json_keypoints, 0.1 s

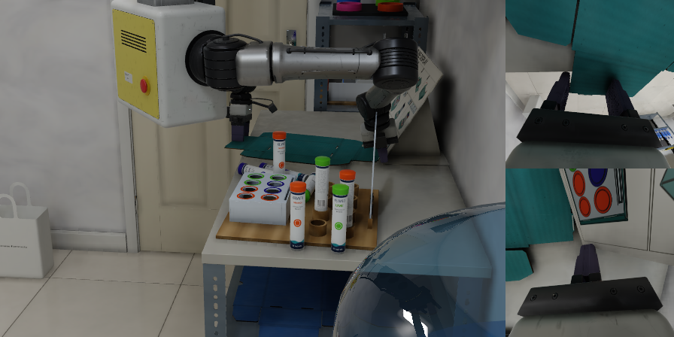R 557 -201 892, 34 6 -94, 74 -63 23, 0. L 349 240 870, -12 -12 -99, -68 -71 17, 60. Base. Camera -741 -1607 1528, 49 80 -34, 85 -52 0
{"right": {"points": [517.1, -208.5, 1005.3, 549.9, -194.9, 890.2, 564.8, -207.5, 894.7]}, "left": {"points": [363.3, 254.9, 988.1, 321.5, 211.9, 876.7, 376.0, 269.1, 863.0]}, "base": [0.0, 0.0, 0.000]}

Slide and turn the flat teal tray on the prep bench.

{"right": {"points": [515.8, -216.3, 1006.9, 548.0, -202.2, 891.5, 566.4, -218.0, 897.4]}, "left": {"points": [365.7, 252.4, 989.2, 323.6, 210.9, 877.4, 379.9, 266.0, 864.3]}, "base": [0.1, 0.0, 0.000]}
